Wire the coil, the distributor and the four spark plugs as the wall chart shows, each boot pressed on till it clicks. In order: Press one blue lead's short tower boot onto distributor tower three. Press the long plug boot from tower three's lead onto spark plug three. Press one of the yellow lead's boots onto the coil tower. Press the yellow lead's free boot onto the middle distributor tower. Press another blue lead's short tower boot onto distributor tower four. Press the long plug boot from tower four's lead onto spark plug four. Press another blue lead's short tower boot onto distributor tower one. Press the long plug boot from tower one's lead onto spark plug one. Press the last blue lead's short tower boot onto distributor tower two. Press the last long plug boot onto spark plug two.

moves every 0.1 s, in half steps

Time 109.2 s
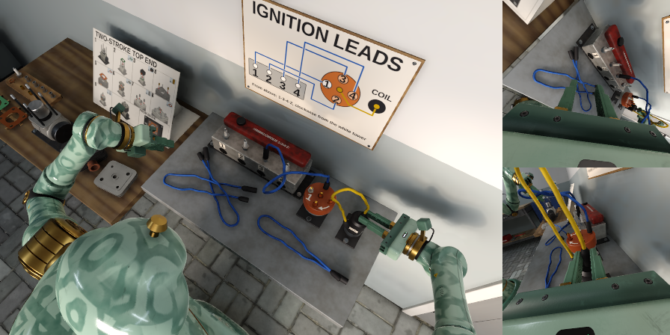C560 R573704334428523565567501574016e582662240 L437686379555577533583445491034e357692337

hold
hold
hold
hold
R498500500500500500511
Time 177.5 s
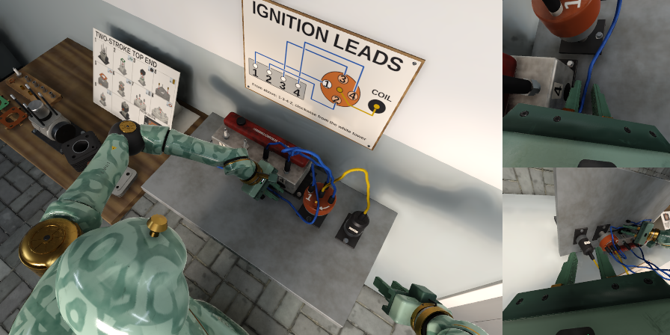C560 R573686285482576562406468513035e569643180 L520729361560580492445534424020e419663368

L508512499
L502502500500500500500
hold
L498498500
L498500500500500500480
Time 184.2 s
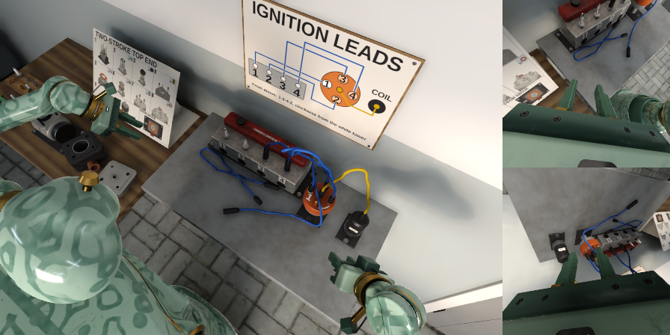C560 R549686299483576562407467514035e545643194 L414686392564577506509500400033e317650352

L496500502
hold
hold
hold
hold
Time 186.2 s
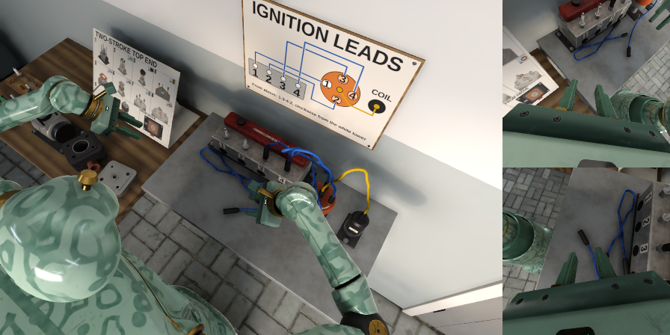C560 R493710343445579528522481596035e553673261 L414686392564577506509500400033e317650352

R450572526465530515500
R471546512479518509500
R492516503494508504500
hold
hold
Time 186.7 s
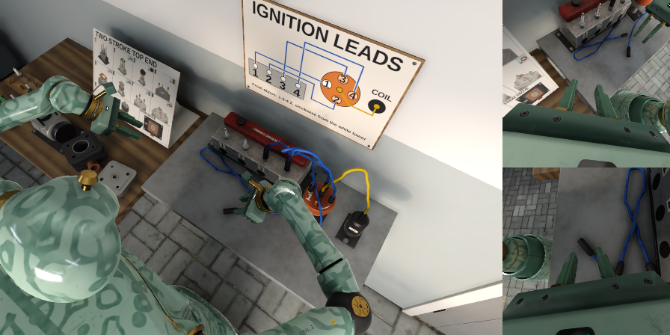C560 R486720346442579522536500593035e549677268 L414686392564577506509500400033e317650352

hold
hold
R486524501
R470548506500498500500
R467552508
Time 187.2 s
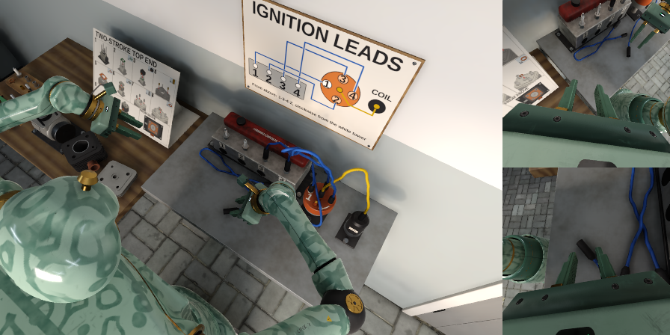C560 R482727348442579522535500594035e547681269 L414686392564577506509500400033e317650352

R473544506
R480532503
R488520501
R492512501
R496506502
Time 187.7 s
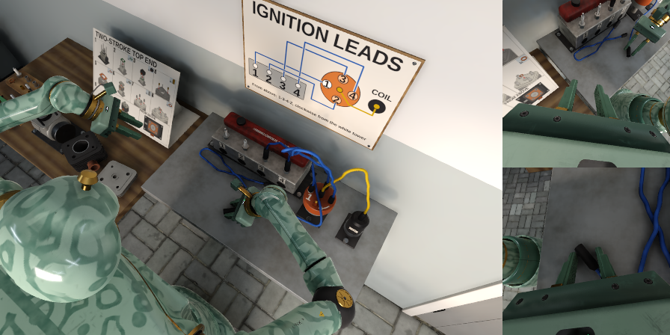C560 R478734349442579522535500594035e543685271 L414686392564577506509500400033e317650352

hold
hold
R500498498500500500465
hold
hold
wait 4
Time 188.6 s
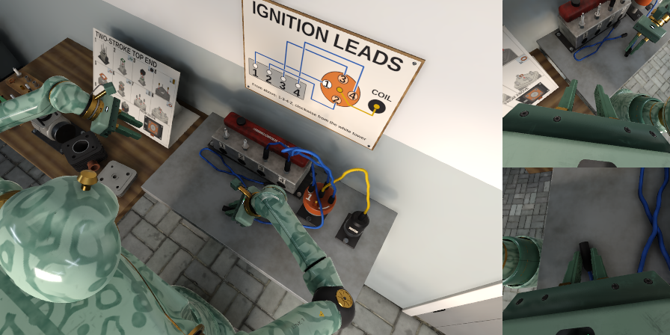C560 R478733349442578522535500594018e543685271 L414686392564577506509500400033e317650352

hold
hold
hold
R521470487510488497500
R544434477523476492500
R554406470535468490500
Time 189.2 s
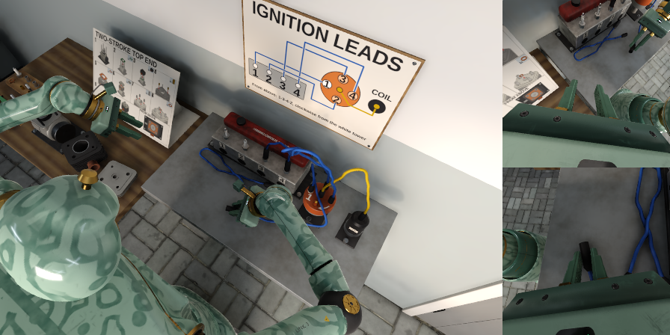C560 R483726346443578524527491596018e547682268 L414686392564577506509500400033e317650352

R557396464541460489500
R555396464545456485500
R550400468547456481500
R546408469548456479500
R542412469548456477500
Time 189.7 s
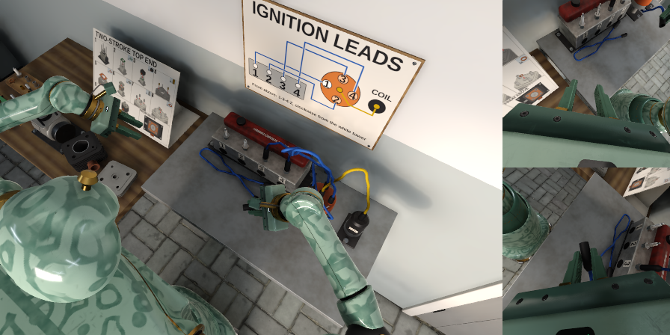C560 R497700337443575535486450585018e556671251 L414686392564577506509500400033e317650352

R542412471548456475500
R538418471546458475500
R536420473548460473500e507482456
R534420472548460469500e505484462
R532422472546460467500
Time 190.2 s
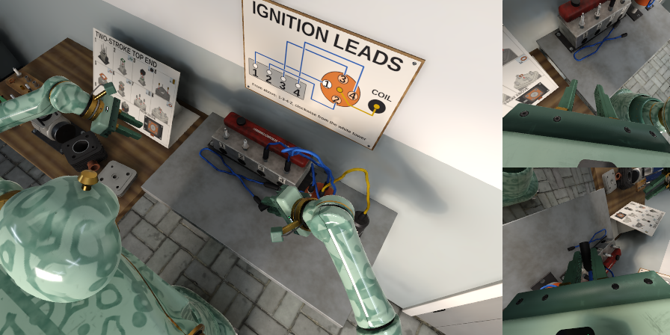C560 R508678329447571546444429543018e558665239 L414686392564577506509500400033e317650352

R532420474546460467500
R532422474545462465500
R532424474543462461500
R530426476543464461500
R528426476543466461500
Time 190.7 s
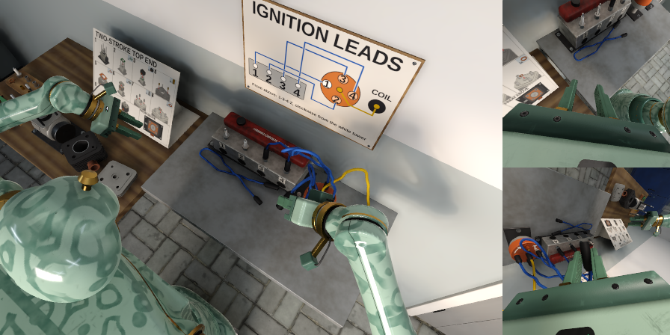C560 R516657322452566557415448489018e559659231 L414686392564577506509500400033e317650352

R528428476541466459500
R528428476539466457500
R528428478537468455500
R524436480533472458500
R513462487522484476500
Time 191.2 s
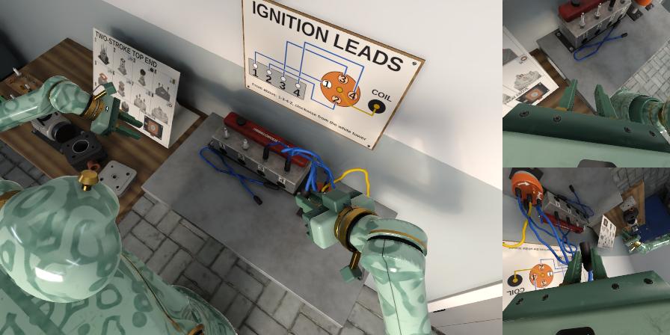C560 R524638316459563566413495451018e559655229 L414686392564577506509500400033e317650352

R504486494509494493500
hold
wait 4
R500498500
hold
hold
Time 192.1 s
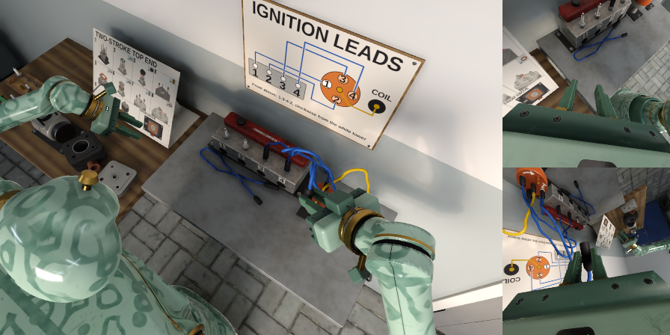C560 R525636315459562567414500449018e559655229 L414686392564577506509500400033e317650352

hold
hold
hold
hold
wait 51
R470502522492510501500
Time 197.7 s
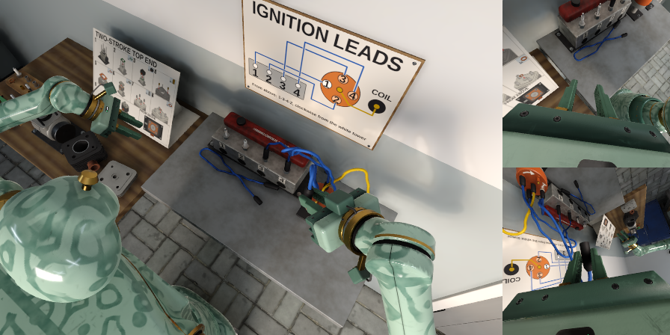C560 R525636315459562567414500449018e559655229 L414686392564577506509500400033e317650352

R441506546484520505500
R423508565482526505500
R417512570482530503500e492460608
R415516572484530499500e482456615
R414520576486530497500e472454614
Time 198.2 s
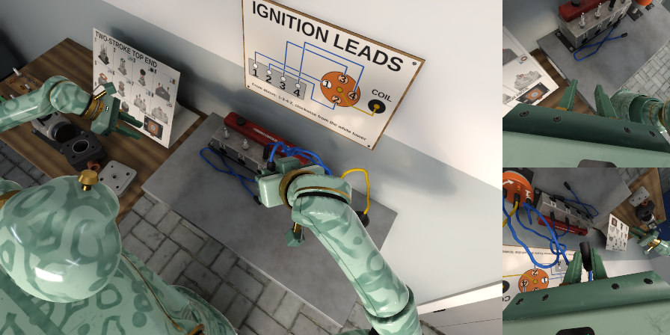C560 R505640332474573564405491472018e558645255 L414686392564577506509500400033e317650352

R420528578490530495500
R426536581496530494500
R436548582503528492500
R446558582507524490500
R454566585511522491500e448530582
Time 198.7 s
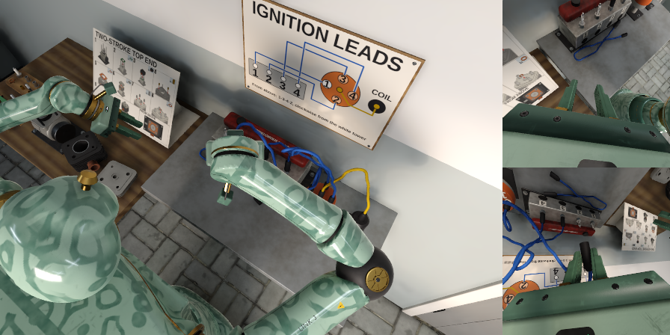C560 R486652355496576565400496498018e545638282 L414686392564577506509500400033e317650352

R460572583515520493500
R462576581519518493500
R464574580521516493500
R469568572520512495500
R476558558518508497500
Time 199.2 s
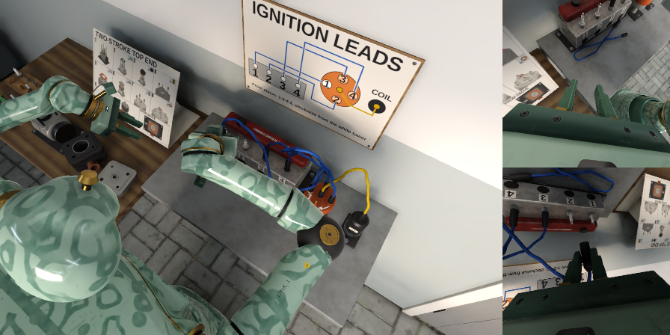C560 R476672377511565575401500514018e532652299 L414686392564577506509500400033e317650352

R486534533
R495510510504500498500
hold
hold
hold
hold
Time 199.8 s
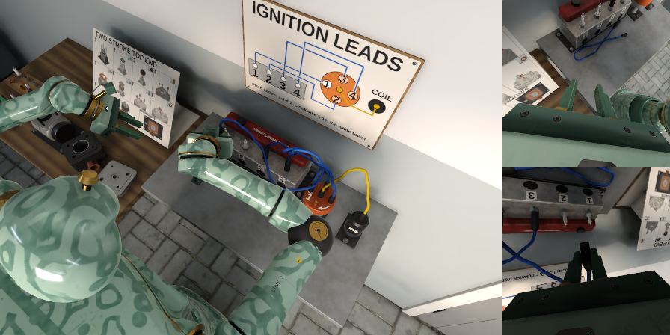C560 R475676382512562578401500516018e529656301 L414686392564577506509500400033e317650352

hold
hold
R496524534500502500500
R493548568500504500500
R494558588500506498500
R497558592502504498500
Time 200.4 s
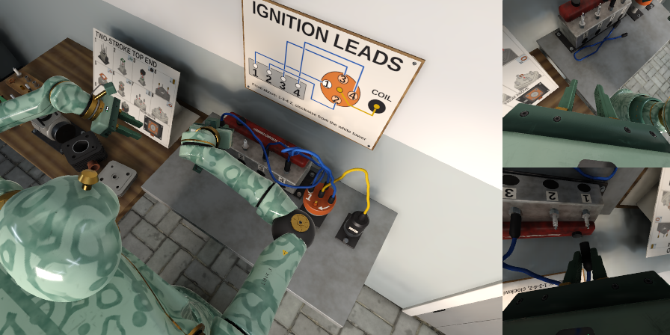C560 R474686397516562576402501520018e521661306 L414686392564577506509500400033e317650352

R504556581502502500500
R507552563
R506532534
hold
hold
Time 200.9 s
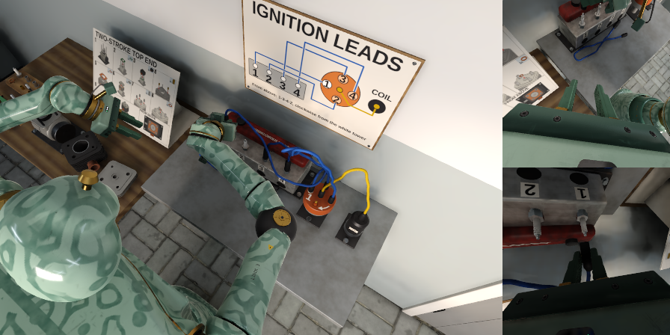C560 R475695408516562577402500520018e512665309 L414686392564577506509500400033e317650352

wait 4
R498500500
hold
R498500500
R498498500
hold
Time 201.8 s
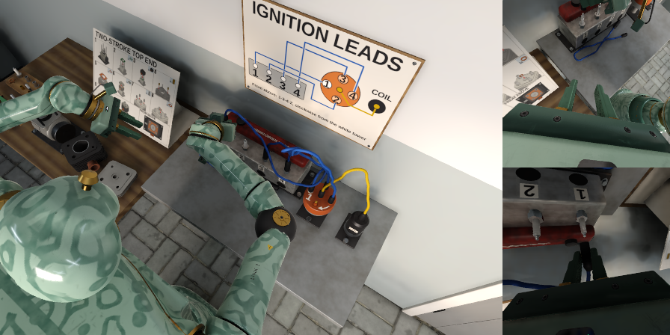C560 R475695409516562577402500520018e512665309 L414686392564577506509500400033e317650352

hold
R496502498504500498500
R492504495506500498500
R494504496506500498500
R496504498506500498500e502502498
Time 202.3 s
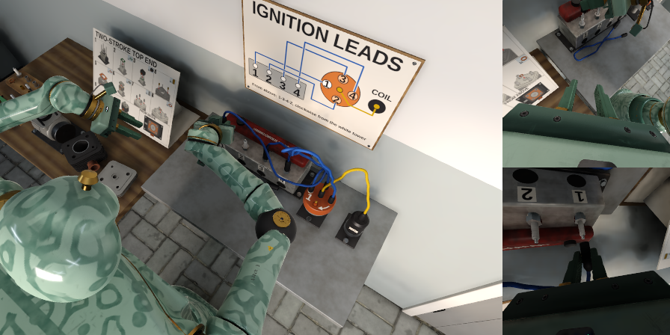C560 R474696408516558579402500520018e512667309 L414686392564577506509500400033e317650352

R498512500e502502498
R500516500502500498500
R500518500
R500518500
R500520500
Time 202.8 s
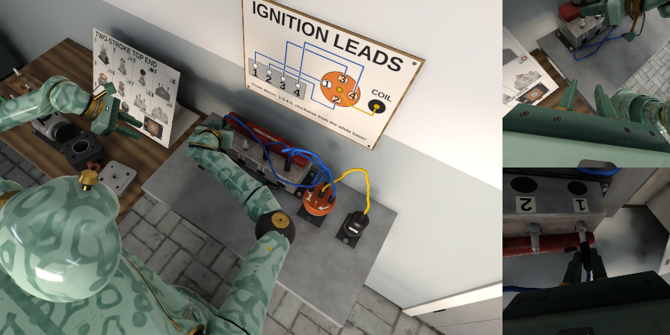C560 R474701408517557580402500521018e512669309 L414686392564577506509500400033e317650352

R500520500
R498520500
R498522500
R498526500
R498526500
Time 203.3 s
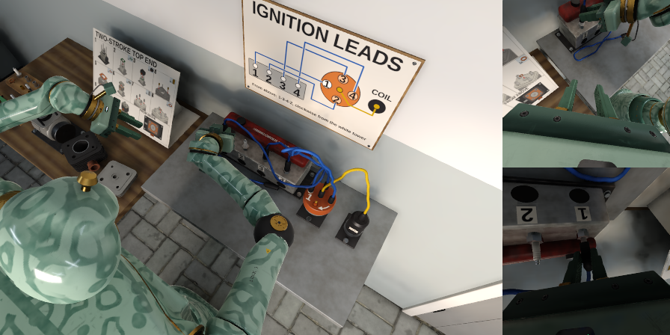C560 R474705408517555581402500521018e511671308 L414686391564577506509500400033e317650352

R498532500
R498532500
hold
hold
R498510500494498502500
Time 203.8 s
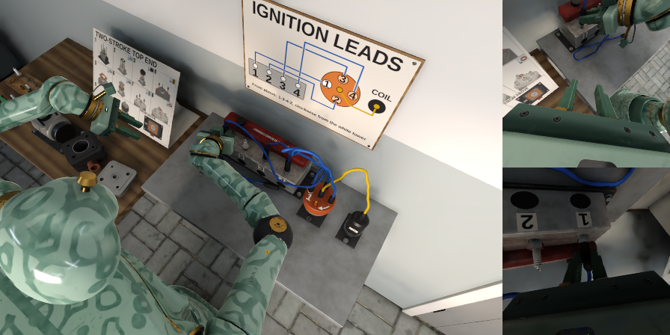C560 R474707408517555582402500521018e511673308 L414686392564577506509500400033e317650352

R498502500
R498500500
hold
hold
hold
R498500500500500500510
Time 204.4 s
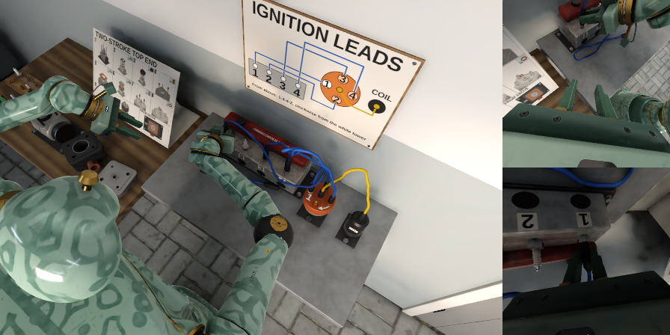C560 R474707408517557581402500520018e511673308 L414686392564577506509500400033e317650352

hold
hold
hold
R498494494
R496482478e514488497
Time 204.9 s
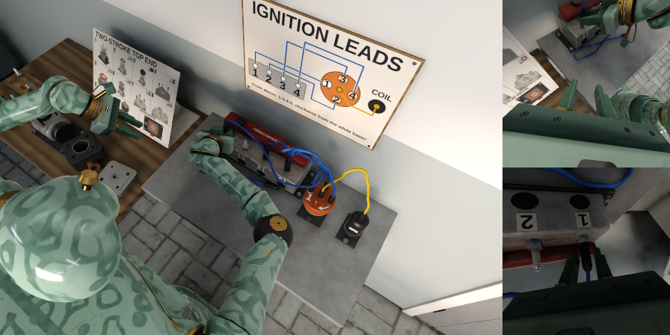C560 R473707408517557581402500520028e511673308 L414686392564577506509500400033e317650352

R493468459
R490464441
R487470433
R485476427
R488482421498502502500e529506482
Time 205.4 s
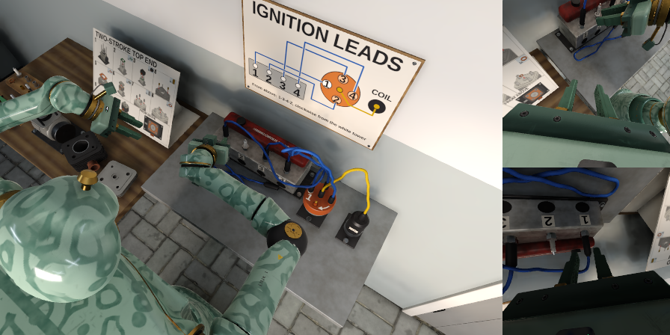C560 R470699392516557581402500520028e519673304 L414686392564577506509500400033e317650352

R507486406489506515500e544504471
R532486396480508529503e564506452
R554486396475510540500e579500436
R567486403473512546500
R575484409474510548500
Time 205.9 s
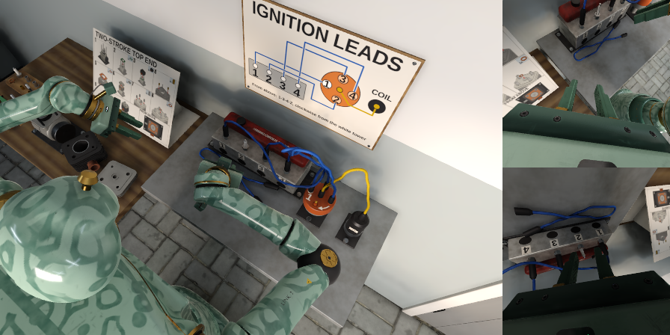C560 R480695365503572569407476529031e537673288 L414686392564577506509500400033e317650352

R579482411479508547500
R580482414483506541500
R584482414489504537503
R584482416496502530500
R586482418500502522500
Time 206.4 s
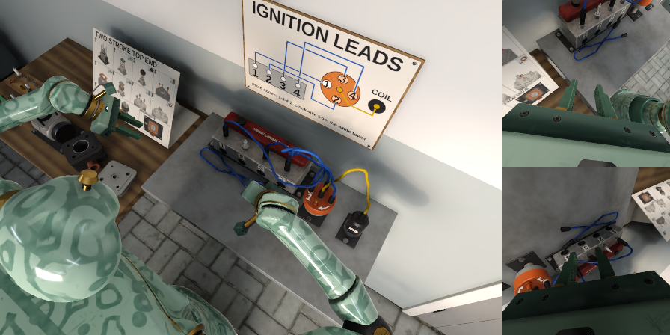C560 R502690342478577560423448537034e556671253 L414686392564577506509500400033e317650352

R588484418503500512500
R588488418506496504500
R590490416508492497500
R590490418509490489500
R592490418507486480500
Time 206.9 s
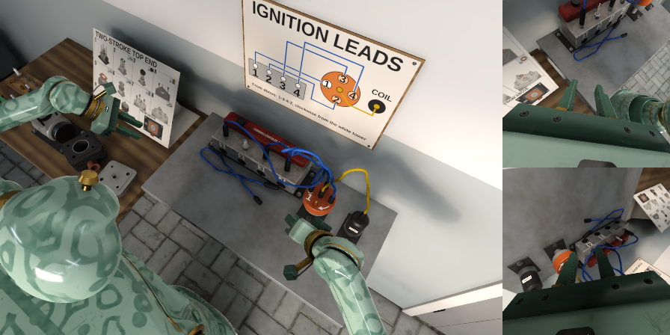C560 R526687319474572564422445530034e555659214 L414686392564577506509500400033e317650352

R592494418506482472500
R594494417502478466500
R586494424501476464500
R554498452500484476500
R517500483
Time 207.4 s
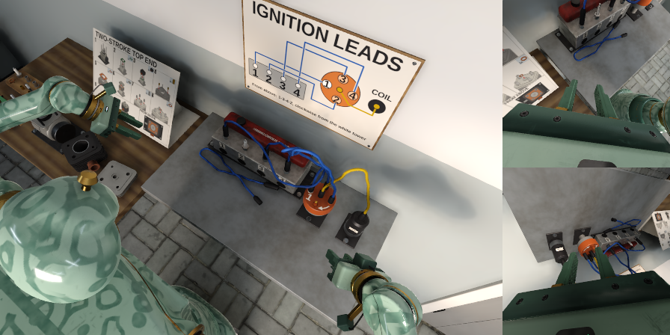C560 R548686300483576563406468513034e545641194 L414686392564577506509500400033e317650352

hold
hold
L551506484506516506500
L602514469511534511500
L625520465511540511500
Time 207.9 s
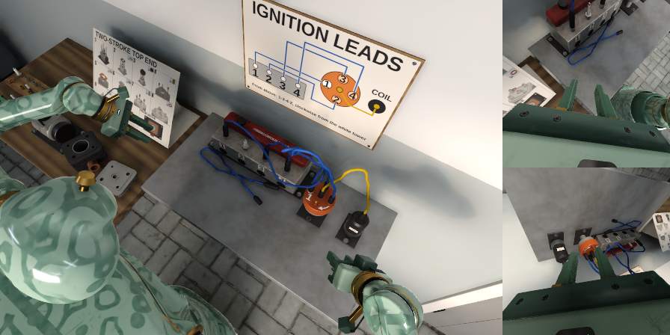C560 R548686300483577562406468513034e545641194 L425688388561579501496504400033e325649361

L621520467510540507500
L619524463506540502500e607494576
L619530463502538498500e612498564
L619536464498536496500
L615542464494534494500
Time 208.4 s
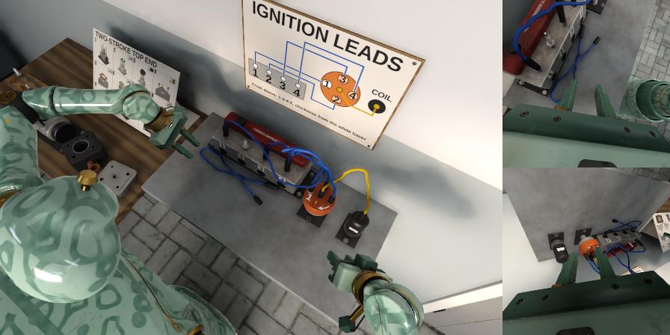C560 R548686300483577562406468513034e545641194 L458696379556581483461507408033e356649381

L611548464493530489500
L609554464489528487500
L605562461487526487500
L597566461485522487500
L581570462485518489500
